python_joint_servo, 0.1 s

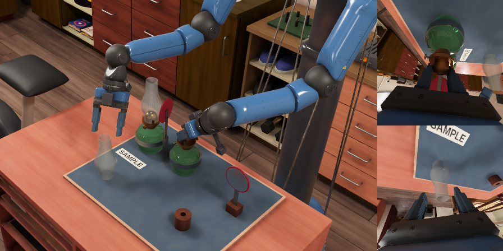R joints 8 22 69 21 -70 -47, 657 -225 949, 41 28 -87, -57 82 -1, 66. L joints -20 12 75 43 -80 -83, 460 -80 929, -10 -67 -73, 99 -14 -1, 37. Torso joints 828. Base. Camera 1350 815 1897, -57 -57 -60, -74 67 6
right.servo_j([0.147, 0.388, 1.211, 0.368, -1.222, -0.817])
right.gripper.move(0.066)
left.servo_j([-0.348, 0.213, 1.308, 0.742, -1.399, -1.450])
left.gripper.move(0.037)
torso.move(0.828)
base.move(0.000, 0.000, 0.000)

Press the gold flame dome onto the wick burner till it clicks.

right.servo_j([0.147, 0.389, 1.209, 0.368, -1.220, -0.818])
left.servo_j([-0.348, 0.216, 1.303, 0.742, -1.399, -1.450])
left.gripper.move(0.050)
